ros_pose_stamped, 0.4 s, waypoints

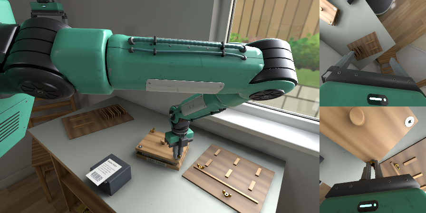R 355 -535 76, 0 1 -100, 42 -91 0, 12. L 606 20 541, 0 0 -100, 0 100 0, 110. Base. Camera -252 -444 614, 90 -1 -45, -1 -100 1
right_pose: {position: {x: 0.3547, y: -0.5352, z: 0.0762}, orientation: {x: -0.977, y: -0.212, z: -0.002, w: 0.002}}
right_gripper: {position: 0.0120}
left_pose: {position: {x: 0.6058, y: 0.0195, z: 0.5407}, orientation: {x: 0.000, y: -1.000, z: -0.001, w: 0.001}}
left_gripper: {position: 0.1100}
base: {forward: 0.0000, left: 0.0000, turn_left: 0.000}

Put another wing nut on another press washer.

right_pose: {position: {x: 0.3545, y: -0.5355, z: 0.0720}, orientation: {x: -0.977, y: -0.212, z: -0.001, w: 0.003}}
right_gripper: {position: 0.0390}
left_pose: {position: {x: 0.6065, y: 0.0183, z: 0.5405}, orientation: {x: 0.000, y: -1.000, z: 0.000, w: 0.001}}
